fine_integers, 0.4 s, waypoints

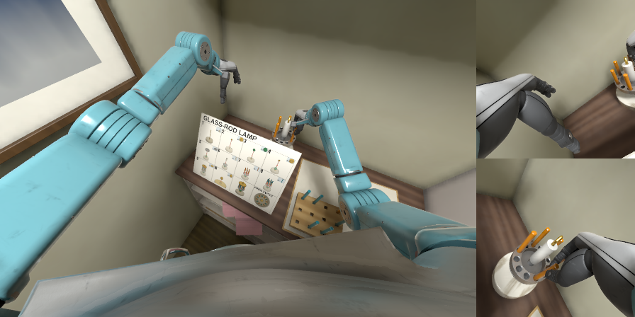R 557 -326 201, 4 0 -100, 98 -17 4, 1, tips 15 36 124, 16 59 125, 7 45 63. L 656 -57 355, 10 -11 -99, -80 58 -15, 96, tips 15 12 123, 21 -106 124, 4 -106 125. Base. Camera 99 -10 701, 57 -8 -82, -14 -99 0
55706,-32606,20147,23843,20062,563,54,1535,3642,12393,1620,5923,12502,673,4470,6321,65567,-5712,35547,-14026,27553,-2276,9600,1518,1198,12310,2120,-10566,12424,410,-10620,12530,0,0,0

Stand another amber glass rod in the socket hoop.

55690,-32630,20046,23902,19987,547,254,1525,3489,12399,1511,5941,12487,670,4476,6318,65512,-5757,35519,-14027,27554,-2276,9600,1517,1197,12310,2120,-10566,12424,410,-10619,12530,-2,6,0
